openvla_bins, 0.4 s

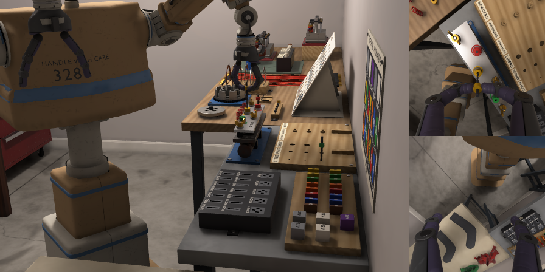R -332 -134 1178, 3 95 31, 82 -20 54, 126, tips 0 -74 146, 0 74 147. L 134 -142 1674, 3 95 31, 73 19 -65, 8, tips 0 14 129, 0 -11 130. Base. Camera 1403, -3 -95 -31

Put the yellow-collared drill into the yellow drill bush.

128 128 128 128 128 128 255 128 128 128 128 128 128 128 129 129 128 128 128 0 128 128 128 128 128 128 128 128 128
